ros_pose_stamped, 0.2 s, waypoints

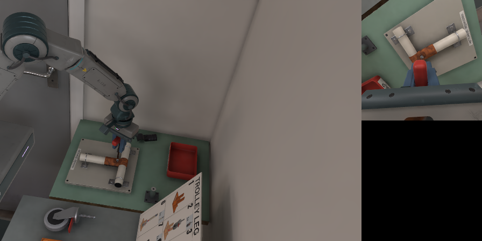R 489 173 117, -1 1 -100, -93 37 1, 17. Base. Camera 622 -705 1041, 5 76 -65, 98 10 19
pose: {position: {x: 0.4895, y: 0.1735, z: 0.1172}, orientation: {x: 0.560, y: -0.828, z: -0.007, w: 0.003}}
gripper: {position: 0.0172}
base: {forward: 0.0000, left: 0.0000, turn_left: 0.000}

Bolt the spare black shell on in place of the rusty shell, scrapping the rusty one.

pose: {position: {x: 0.4870, y: 0.1750, z: 0.1171}, orientation: {x: 0.331, y: -0.944, z: -0.003, w: 0.003}}
gripper: {position: 0.0000}
